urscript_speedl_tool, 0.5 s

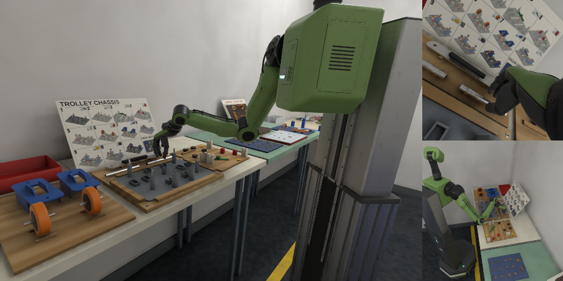R -203 342 981, 0 100 1, -76 -1 65, 22, tips 15 28 125, 24 65 126, 6 65 125, -10 40 66. Base. Camera 383, 2 26 97, 100 -6 0

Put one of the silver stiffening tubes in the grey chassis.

speedl(in_tool([0.001, -0.002, 0.033, 0.02, 0.00, -0.02]), a=5)
rq_move(198)
set_thumb([0.000, 0.000, 0.000])
set_index([0.002, -0.002, -0.002])
set_middle([0.000, 0.000, 0.000])
set_ring([0.000, 0.000, 0.000])
set_base([0.000, 0.000, 0.000])
